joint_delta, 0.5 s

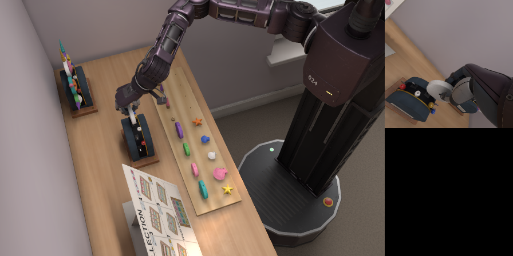R joints 98 59 -107 91 57 -66 59, 572 -358 236, -7 -16 -98, 94 -35 -1, 7, tips 13 28 104, 21 47 106, 5 48 105, -8 35 48, -18 35 43. Torso joints 696. Base. Camera 863 303 1215, -34 -42 -84, -77 64 0

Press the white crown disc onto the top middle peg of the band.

R491494500490494509503493t501512496i498494498m500495498r500499501l500500500 B500500500
